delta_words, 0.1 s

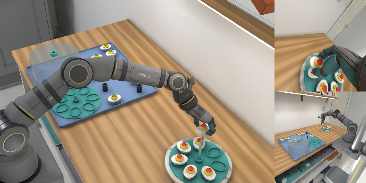R 232 922 912, 13 98 16, 75 1 -66, 33, tips 13 15 104, 20 61 106, 6 61 106. Base. Camera 1021, 0 64 77, 100 0 0

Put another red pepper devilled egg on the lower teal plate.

R right 32 down 24 near 39 cw 8 close 3t500502500i500499499m500499499 B500500500
